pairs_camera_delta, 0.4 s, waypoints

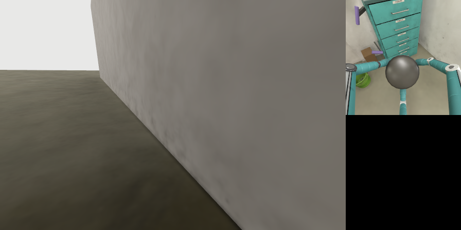R 463 -1121 3237, -82 56 12, 26 17 95, 68, tips 0 -42 199, 34 18 199, -36 20 199. Base. Camera 898, 2 -95 -32

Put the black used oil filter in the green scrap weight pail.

position x=-45 y=+140 z=+105 rotation rx=-0.7 ry=+11.8 rz=-14.7 grip=-15 thumb thumb_x=-1 thumb_y=+32 thumb_z=-7 index index_x=-23 index_y=-18 index_z=-7 middle middle_x=+38 middle_y=-31 middle_z=-15
